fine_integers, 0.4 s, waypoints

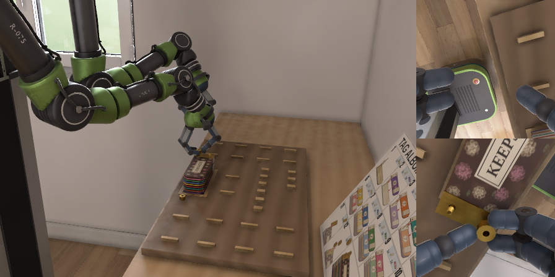R 379 270 81, -1 -2 -100, -83 -56 2, 8, tips 0 -15 129, 12 11 131, -12 8 131. L 319 483 131, 0 0 -100, 93 -36 0, 53, tips 0 36 133, 12 -35 134, -12 -35 134. Base. Camera 638 -836 583, -19 91 -37, 98 21 1
37943,27033,8082,27500,-14646,-29,772,0,-1546,12932,1152,1055,13121,-1151,817,13054,31894,48271,13122,25905,17737,-12,5349,0,3571,13315,1152,-3487,13407,-1151,-3489,13389,0,0,0

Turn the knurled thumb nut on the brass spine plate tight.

38208,26974,8095,23044,-21296,-53,0,0,-568,12419,1151,376,12694,-1152,229,12664,31873,48271,13129,25905,17739,-7,5350,0,3566,13322,1152,-3496,13399,-1151,-3497,13380,1,-1,1
